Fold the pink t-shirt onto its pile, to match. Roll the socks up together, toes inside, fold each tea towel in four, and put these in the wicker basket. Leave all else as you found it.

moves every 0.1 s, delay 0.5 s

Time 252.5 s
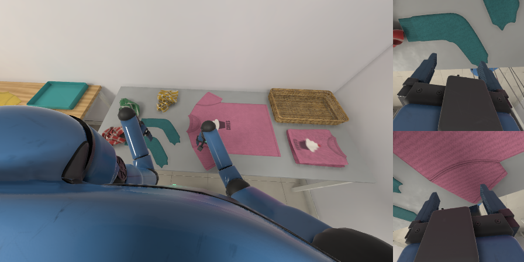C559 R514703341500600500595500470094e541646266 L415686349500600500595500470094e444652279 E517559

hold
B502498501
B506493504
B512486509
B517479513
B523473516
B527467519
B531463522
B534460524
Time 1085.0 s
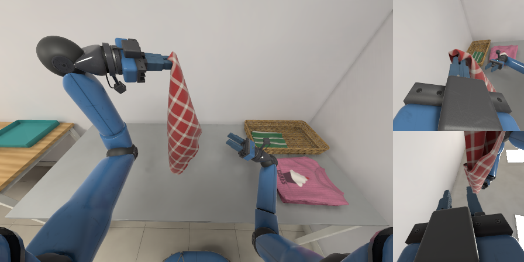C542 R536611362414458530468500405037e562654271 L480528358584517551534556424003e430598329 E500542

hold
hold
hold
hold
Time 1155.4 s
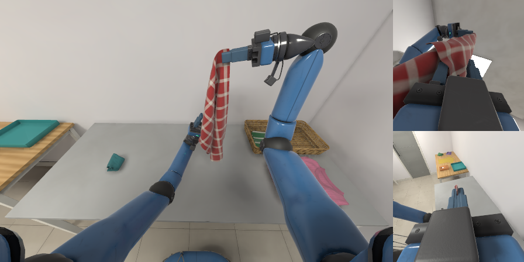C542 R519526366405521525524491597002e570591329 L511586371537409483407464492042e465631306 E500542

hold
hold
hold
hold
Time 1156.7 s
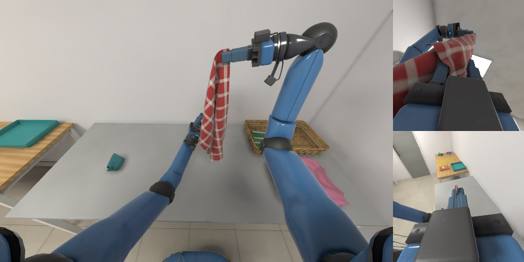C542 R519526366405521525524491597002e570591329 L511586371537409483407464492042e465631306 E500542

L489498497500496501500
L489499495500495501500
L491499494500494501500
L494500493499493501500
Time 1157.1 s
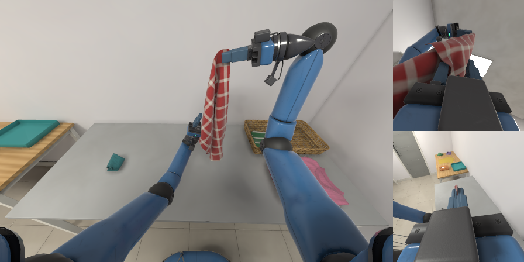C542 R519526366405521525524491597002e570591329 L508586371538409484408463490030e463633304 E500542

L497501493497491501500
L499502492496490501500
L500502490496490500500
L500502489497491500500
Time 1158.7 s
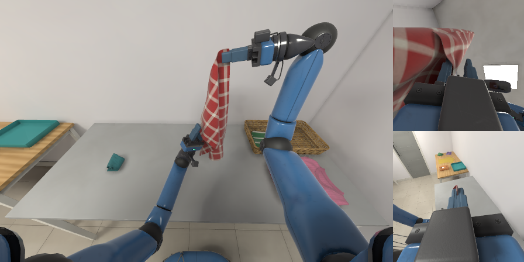C542 R519526366405521525524491597002e570591329 L506589357543411516424455452030e455653273 E500542

L506501493502495502500
L504501495501496501500
L503500496501497501500
hold
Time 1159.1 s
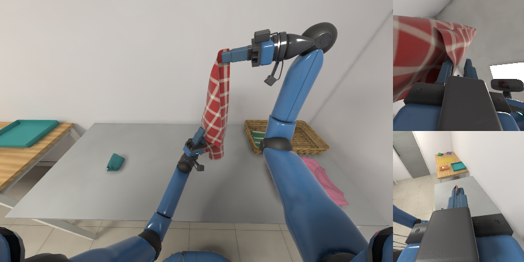C542 R519526366405521525524491597002e570591329 L510590353542412520431454443030e455655268 E500542

hold
hold
L500500500
hold
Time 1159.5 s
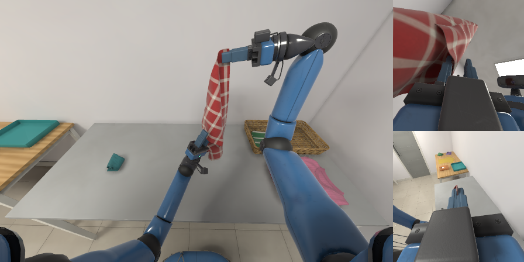C542 R519526366405521525524491597002e570591329 L512590351543412521436454438030e454655266 E500542

hold
hold
hold
L501500500
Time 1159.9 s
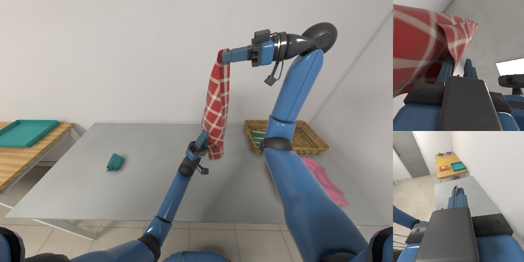C542 R519526366405521525524491597002e570591329 L512590351543412521436454438030e454655266 E500542

L502501501
L503501502499501501500
L504502503498501501500
L504503505498501501500
L504503506498502501500
L501502507498503501500
L498502507499505501500
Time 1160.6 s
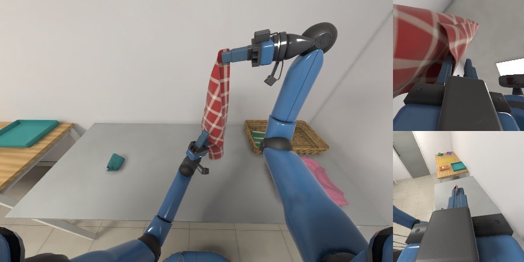C542 R519526366405521525524491597002e570591329 L513591351544413521436453439030e455655267 E500542

L496501506500505501500
L495500506500504501500
L495500505499503501500
L496499503500503500500
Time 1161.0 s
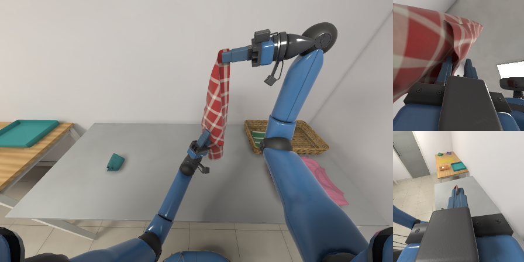C542 R519526366405521525524491597002e570591329 L514592354546414522435450443030e455655268 E500542

L497499501500502500500
L498500501
hold
L499499500
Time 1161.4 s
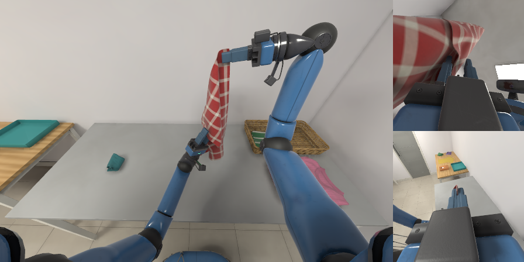C542 R519526366405521525524491597002e570591329 L512592357548415520432449447030e455654271 E500542

hold
hold
hold
hold
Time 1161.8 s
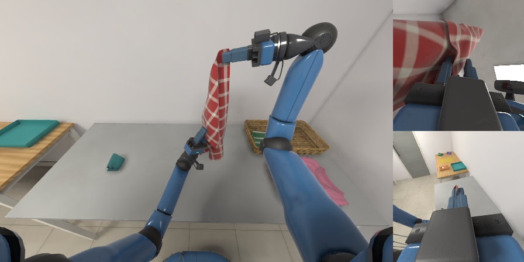C542 R519526366405521525524491597002e570591329 L511592357548415519431449448030e455654272 E500542

hold
hold
L500500500
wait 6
L499499500500501500524
L498499501500503499500
L497499503500504499500
L496498504500505499500
L495497505500506499500
L494497505500507499500
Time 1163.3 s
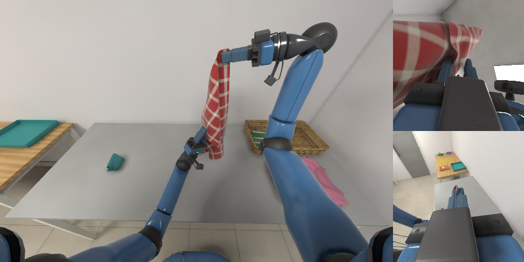C542 R519526366405521525524491597002e570591329 L511592357549415519431449448030e455654272 E500542

L494496506501508498500
L494496507501508498500
L495496507501508498500
L496496507501508498500
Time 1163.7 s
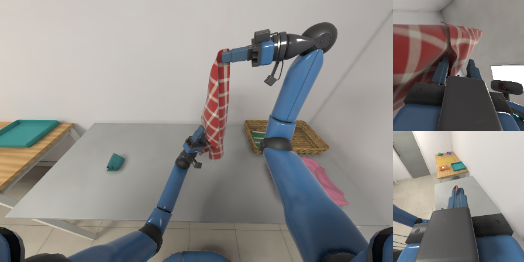C542 R519526366405521525524491597002e570591329 L509591359548414515427450454054e455653275 E500542

L496496507501508498500
L497497507502508498500
L501498505502505497500
L505498504502502497500
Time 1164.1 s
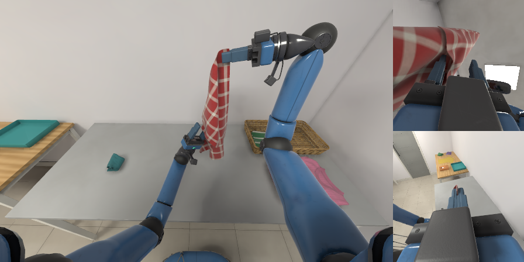C542 R519526366405521525524491597002e570591329 L507590362548412509420453462054e456650281 E500542

L508499502502501498500
L510499501501500498500
L510499500501500498500
L510499500501500498500
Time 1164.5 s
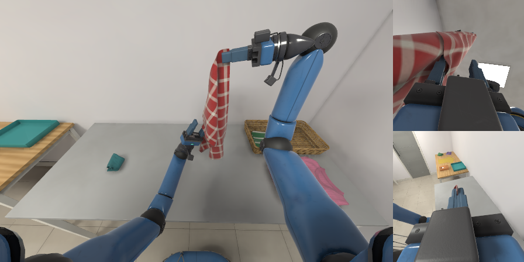C542 R519526366405521525524491597002e570591329 L505589365545411502415456470054e457646288 E500542

L510500501500499499500
L509500502500499499500
L509500502
L510500501
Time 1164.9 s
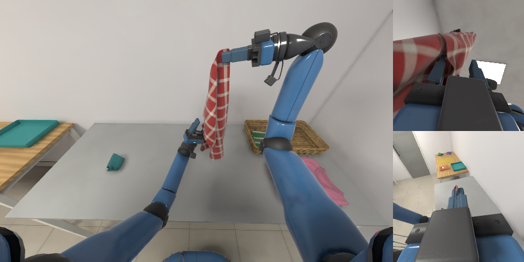C542 R519526366405521525524491597002e570591329 L509589366542409500413460470054e460644291 E500542

L510500501501499500500
L509499501501499499500
L508499501500499499500
L507500501
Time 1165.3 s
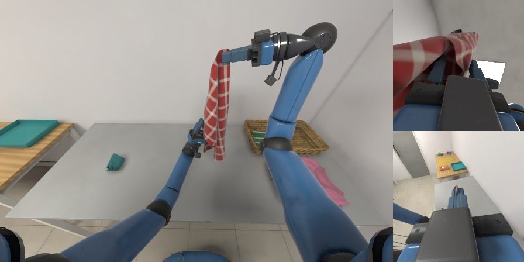C542 R519526366405521525524491597002e570591329 L514589367540408499413462469054e463643292 E500542

L505500501
L503500500
L502500500
hold
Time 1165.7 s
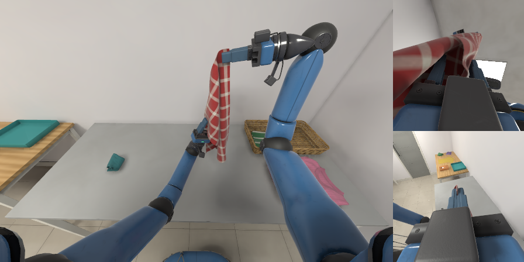C542 R519526366405521525524491597002e570591329 L517589367539408499413463468054e465641294 E500542

hold
hold
hold
hold
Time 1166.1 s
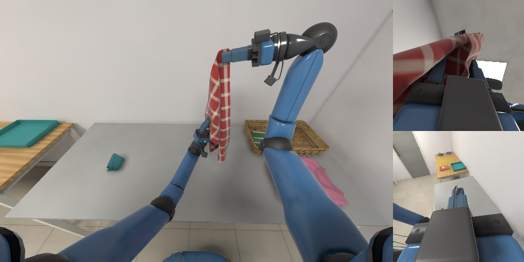C542 R519526366405521525524491597002e570591329 L520589368539408499413463468054e466640295 E500542

hold
hold
hold
hold
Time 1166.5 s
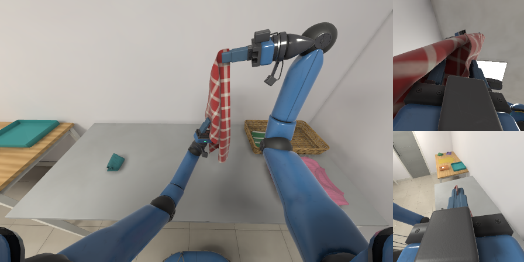C542 R519526366405521525524491597002e570591329 L520589368539408499413463468054e466640295 E500542

hold
hold
hold
hold
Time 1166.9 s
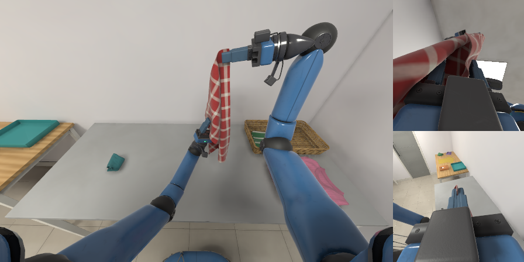C542 R519526366405521525524491597002e570591329 L520589368539408499413463468054e466640295 E500542

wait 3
L499499499500501500512
R500499499
R499499498 L498499500500503500500
R499499497 L497498500499504500500
R499499496 L496497501499505500500
R499499495 L496497501499506500500
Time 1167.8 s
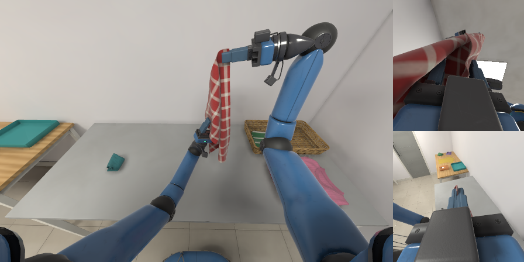C542 R519526366405521525524491597002e570591329 L520589368539408499413463468054e466640295 E500542

R499498495 L496497501499506500500
R498498495 L496498500498506500500
R498498494 L496497501499506500500
R498498494 L496497501500506500500
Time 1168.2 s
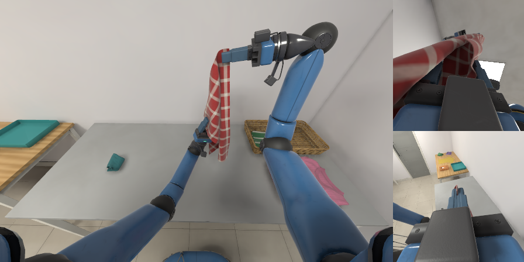C542 R519526365405521525524491597002e570591329 L519588368539408498411463472066e465640295 E500542

R498498494 L497496502500505500500
R498498493 L497497503500504500500
R498498493 L497496503500504500500
R498498493 L497496502499504500500
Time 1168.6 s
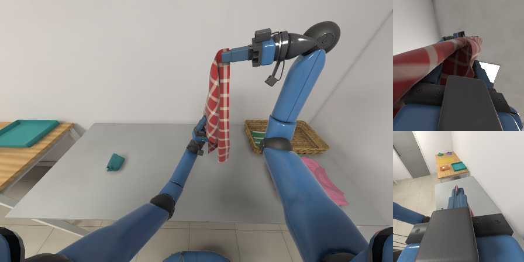C542 R518525363405521525524491597002e570591329 L517587369539408496409462483066e465639296 E500542

R498497493 L498497502500504500500
R498497493 L498497502500504500500
R498498493 L498496502500504500500
R498498494 L498497502
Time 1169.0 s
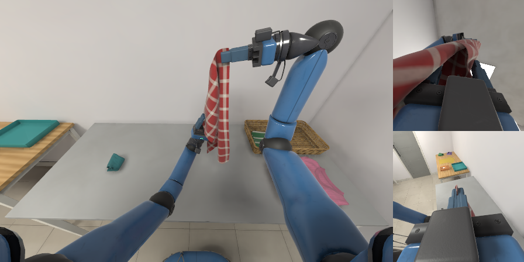C542 R517525360405521525524491597002e570591330 L515586370539408493408462488066e465637299 E500542

R498498494 L498497501500502500500
R498498493 L498497501
R498498493 L498496501500501500500
R499498493 L498496500500502501500
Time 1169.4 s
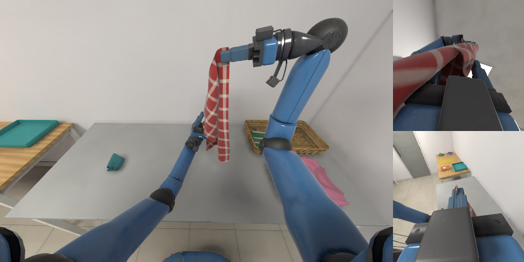C542 R516524358405521525524491597002e569590330 L515585371538408491408462494066e465636301 E500542

R499498494 L499497500
R499498495 L499498501500501500500
R499499496 L499498501
R499499497
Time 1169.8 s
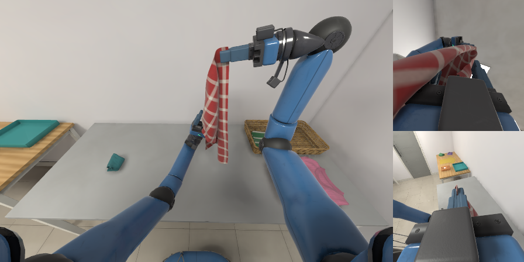C542 R515523355405521525524491597002e569590330 L514583372538408490408462497066e465635302 E500542

hold
hold
hold
hold
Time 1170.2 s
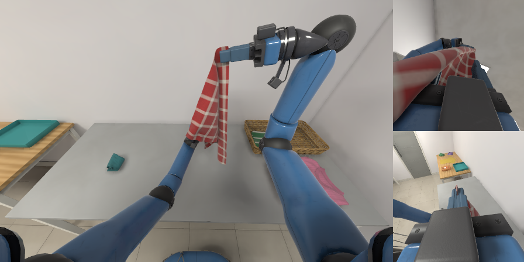C542 R515523353405521525524491597002e569590330 L513582372538408490408461499066e465634302 E500542

hold
hold
hold
hold
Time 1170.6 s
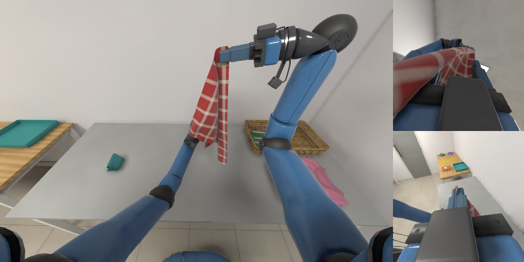C542 R515522352405521525524491597002e569590330 L513582372538408490408461499066e465634302 E500542

hold
hold
hold
hold
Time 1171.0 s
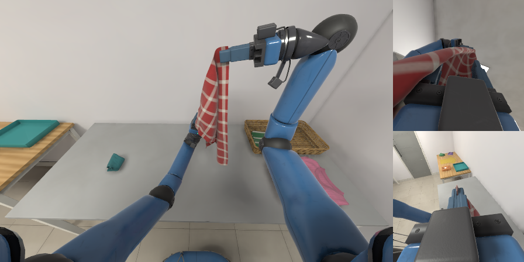C542 R515522352405521525524491597002e569590330 L513582372538408490408461499066e465634302 E500542

hold
hold
hold
hold
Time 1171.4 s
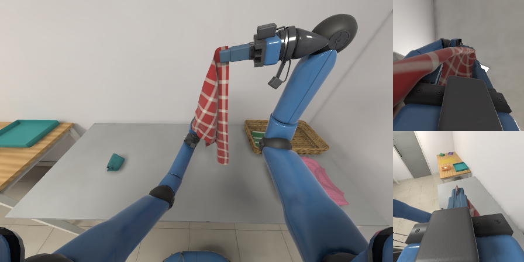C542 R515522352405521525524491597002e569590330 L513582372538408490408461499066e465634302 E500542

hold
hold
hold
hold
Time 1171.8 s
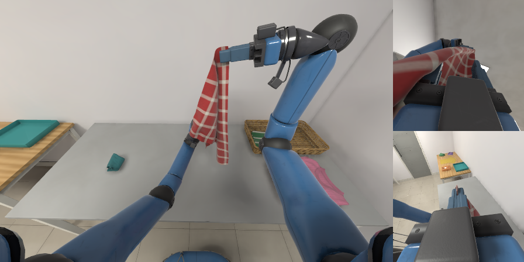C542 R515522352405521525524491597002e569590330 L513582372538408490408461499066e465634302 E500542

hold
hold
hold
hold
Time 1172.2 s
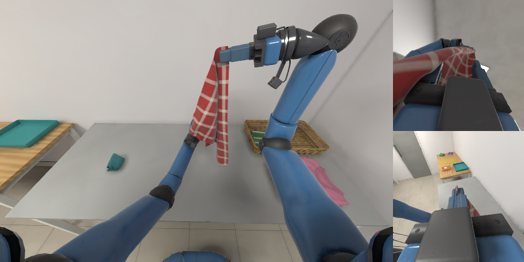C542 R515522352405521525524491597002e569590330 L513582372538408490408461499066e465634302 E500542

hold
hold
hold
hold
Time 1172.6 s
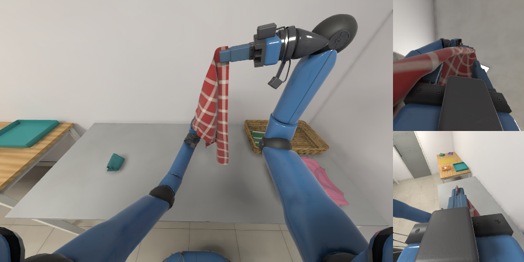C542 R515522352405521525524491597002e569590330 L513582372538408490408461499066e465634302 E500542

hold
hold
hold
hold
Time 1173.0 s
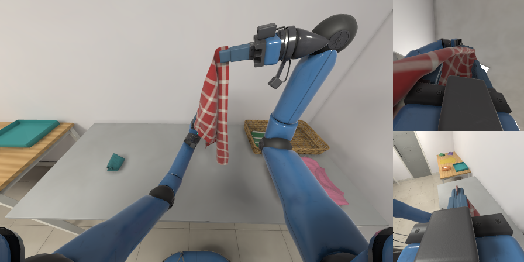C542 R515522352405521525524491597002e569590330 L513582372538408490408461499066e465634302 E500542

hold
hold
hold
hold
